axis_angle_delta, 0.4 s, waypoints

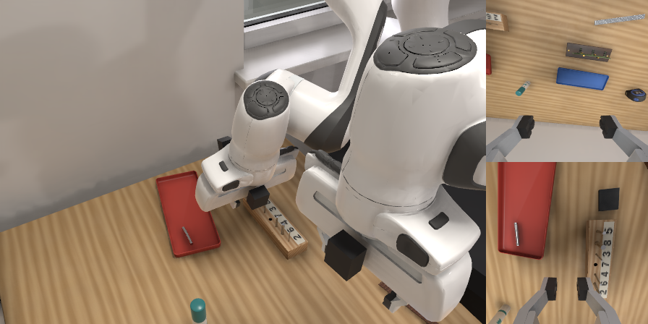R 529 -357 910, -3 -23 -97, -99 16 -1, 24. L 616 -21 1116, 0 0 -100, 0 100 0, 80. Camera 913 140 1554, -46 -60 -66, -79 61 0

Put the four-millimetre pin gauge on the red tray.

right position: -4.1 3.7 0.0; rotation: -0.98 0.18 0.06 17.4
left position: 0.0 0.0 0.0
